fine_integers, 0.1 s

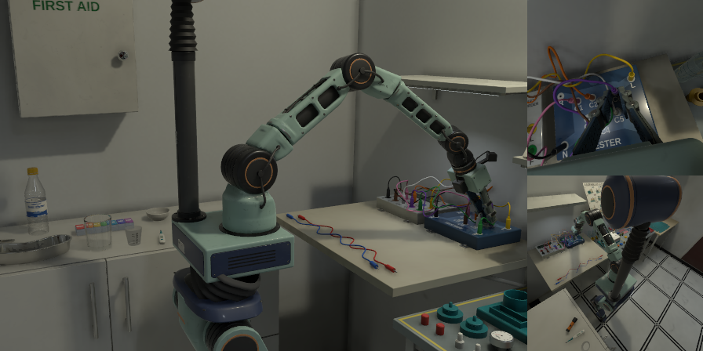R 764 -56 70, 54 -2 -84, -1 -100 2, 20. Base. Camera -482 -1178 555, 41 88 -23, 91 -42 0
76365,-5572,6966,29949,-42,8691,1988,0,0,0

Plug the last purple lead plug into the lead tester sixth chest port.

76186,-5558,6965,29969,-47,8636,2063,0,-1,0
